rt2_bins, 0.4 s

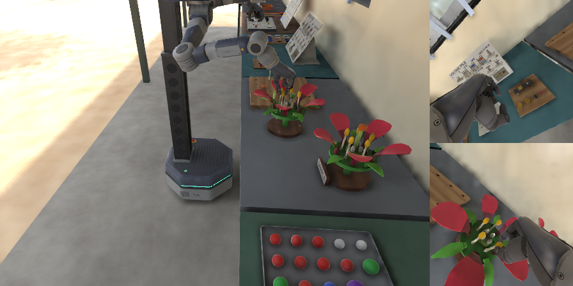R 457 -538 1032, 5 0 -100, 100 8 5, 2, tips 15 35 124, 16 59 126, 6 45 63, -10 42 56, -22 42 51. L 370 370 1112, -1 0 -100, -100 0 1, 11, tips 17 -28 107, 17 -65 108, 6 -43 74, -10 -40 66, -21 -39 59. Base. Camera 272 -1591 1519, -8 81 -58, 100 9 -2

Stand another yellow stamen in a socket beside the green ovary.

0 128 127 124 128 128 134 255 128 128 128 128 128 128 128 128 128 128 128 128 128 128 128 128 128 128 128 128 128 225 128 128 128 128 128 128 128 128 128 128 128 128 128 128 128 128 128 128
